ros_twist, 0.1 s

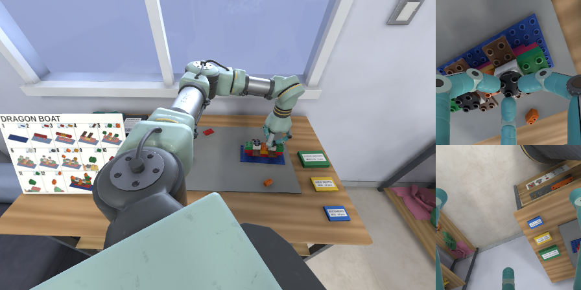R 426 -153 382, 0 0 -100, 0 100 0, 142, tips 0 -82 147, 71 41 147, -71 41 147. L 520 397 91, -1 0 -100, 83 -56 -1, 22, tips 0 20 133, 17 -9 133, -16 -9 133. Base. Head 59 46. Camera 67 70 611, 35 60 -72, 86 -51 0

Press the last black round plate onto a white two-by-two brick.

right_twist: {linear: {x: 0.000, y: 0.000, z: 0.000}, angular: {x: 0.00, y: 0.00, z: 0.00}}
right_gripper: {position: 0.142}
right_thumb: {thumb_x: 0.000, thumb_y: 0.000, thumb_z: 0.000}
right_index: {index_x: 0.000, index_y: 0.000, index_z: 0.000}
right_middle: {middle_x: 0.000, middle_y: 0.000, middle_z: 0.000}
left_twist: {linear: {x: -0.005, y: -0.003, z: -0.002}, angular: {x: 0.00, y: 0.00, z: 0.00}}
left_gripper: {position: 0.007}
left_thumb: {thumb_x: 0.000, thumb_y: 0.000, thumb_z: 0.000}
left_index: {index_x: 0.000, index_y: 0.000, index_z: 0.000}
left_middle: {middle_x: 0.000, middle_y: 0.000, middle_z: 0.000}
cmd_vel: {linear: {x: 0.000, y: 0.000}, angular: {z: 0.00}}
head: {pan: 0.00, tilt: 0.00}
